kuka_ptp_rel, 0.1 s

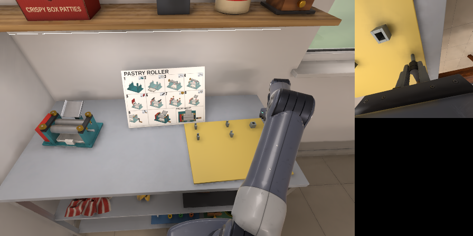R joints 30 70 37 -11 91 -32, 538 -328 63, -36 -2 -93, 6 -100 0, 23. Torso joints 551. Base. Head -3 46. Camera 22 148 718, 69 -3 -72, -5 -100 0

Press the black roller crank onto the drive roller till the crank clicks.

PTP_REL {A1 -1.00, A2 -3.57, A3 4.87, A4 0.87, A5 -3.24, A6 -0.58}
GRIP(0.4)
